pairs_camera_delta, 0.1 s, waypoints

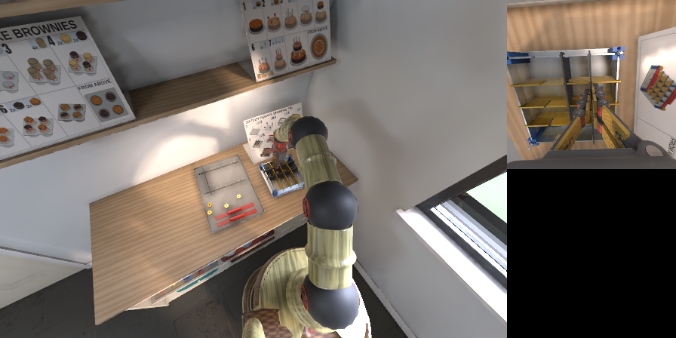R 145 -16 1198, 0 56 83, -36 -77 52, 2. Base. Camera 1866, 0 -56 -83

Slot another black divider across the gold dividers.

position x=-1 y=+2 z=+2 rotation rx=-0.4 ry=-0.3 rz=-0.3 grip=-2 | base forward=+0 left=+0 turn_left=+0.0
